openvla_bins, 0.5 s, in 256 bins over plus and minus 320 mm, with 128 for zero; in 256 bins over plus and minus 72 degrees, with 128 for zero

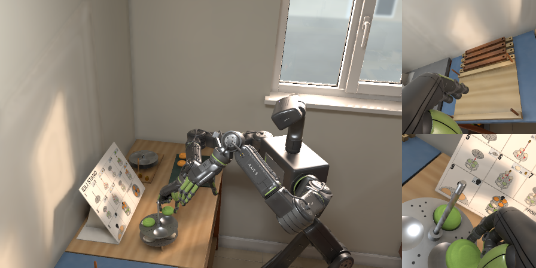R -144 329 1718, -5 95 29, -99 -10 13, 30, tips 15 15 124, 15 77 125, 6 44 66, -10 41 59, -22 41 54. L -8 203 1310, -3 89 45, 94 -13 30, 96, tips 15 12 123, 21 -106 124, 4 -106 125, -13 -107 122, -28 -104 102. Base. Camera 1194, 3 -89 -45

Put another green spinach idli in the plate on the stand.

128 130 122 127 129 129 41 128 128 128 128 128 128 128 128 128 128 128 128 128 128 128 128 128 128 128 128 128 255 128 128 128 128 128 128 128 128 128 128 128 128 128 128 128 128 128 128
